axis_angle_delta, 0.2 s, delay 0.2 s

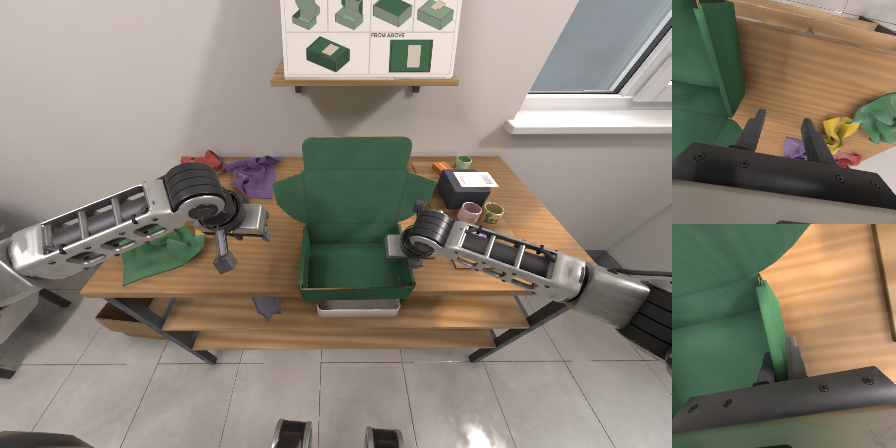R 481 -133 30, 39 4 -92, 9 -100 0, 9. L 436 209 139, 41 0 -91, -2 100 0, 50. Base. Head 4 47. Camera 119 6 529, 68 5 -73, 7 -100 0

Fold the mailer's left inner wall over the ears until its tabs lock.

right position: 5.4 -3.3 0.0; rotation: 0.00 -0.19 0.98 4.6; gripper: 0.6
left position: 1.5 10.4 1.0; rotation: 0.02 0.89 0.45 6.4
base: 0.0 0.0 0.0
head: 0.0 -0.1
